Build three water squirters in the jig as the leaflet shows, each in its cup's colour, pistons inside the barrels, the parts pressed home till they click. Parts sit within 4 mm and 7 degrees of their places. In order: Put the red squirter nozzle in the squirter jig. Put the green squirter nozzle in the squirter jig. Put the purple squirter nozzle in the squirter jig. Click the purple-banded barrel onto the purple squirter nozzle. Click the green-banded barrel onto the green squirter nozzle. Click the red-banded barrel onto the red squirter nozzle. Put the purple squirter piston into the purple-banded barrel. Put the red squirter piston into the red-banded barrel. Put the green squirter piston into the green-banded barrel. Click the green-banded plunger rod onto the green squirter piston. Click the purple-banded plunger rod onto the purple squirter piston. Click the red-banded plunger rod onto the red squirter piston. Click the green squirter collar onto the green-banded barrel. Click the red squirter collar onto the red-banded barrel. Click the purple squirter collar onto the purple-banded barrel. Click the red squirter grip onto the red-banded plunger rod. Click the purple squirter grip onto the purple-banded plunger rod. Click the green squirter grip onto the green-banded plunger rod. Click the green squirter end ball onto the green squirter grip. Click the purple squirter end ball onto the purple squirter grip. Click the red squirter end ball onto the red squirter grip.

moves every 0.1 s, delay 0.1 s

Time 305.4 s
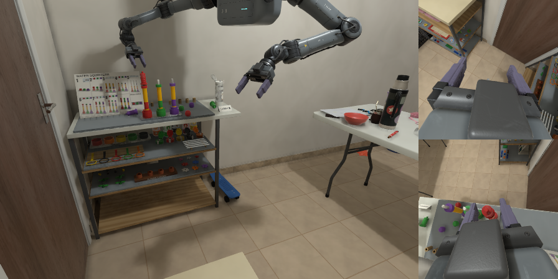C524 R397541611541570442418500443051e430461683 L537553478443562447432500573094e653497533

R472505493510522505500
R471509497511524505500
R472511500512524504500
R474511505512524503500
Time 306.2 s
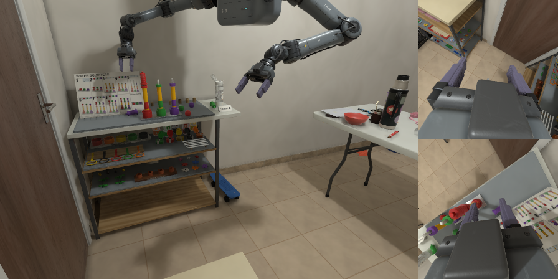C524 R374548614497591459400501509051e431459686 L537553478443562447432500573094e653497533

R491512524513524497500
R494514524512523496500e494502492
R496517522511523495500
R498519518511524493500
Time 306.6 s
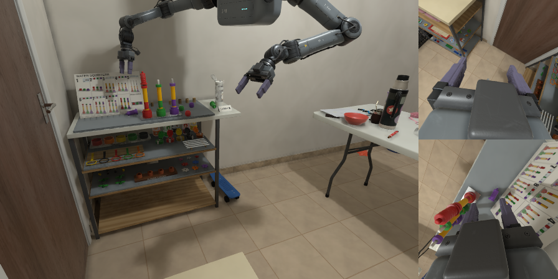C524 R370554623490597477409500540051e430460684 L537553478443562447432500573094e653497533

R501523514511524492500
R501524511510524492500
R502525509508523491500
R502527506507522491500
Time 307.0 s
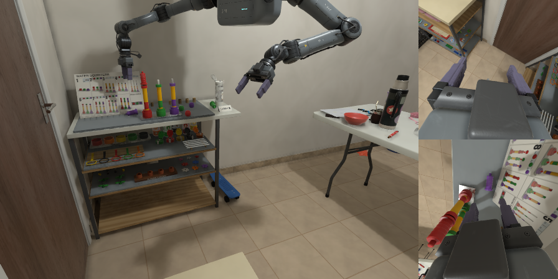C524 R370565630497600498433500574051e426467674 L537553478443562447432500573094e653497533

R502528504506519491500
R502523502504512494500
R501517501502506498500
R501509501
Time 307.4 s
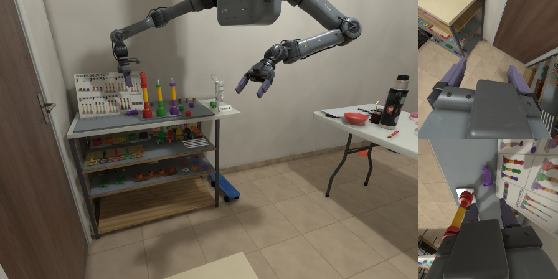C524 R371575632508600504452500588051e423475660 L537553478443562446432500573094e653497533

R500503500500500500500
hold
hold
hold
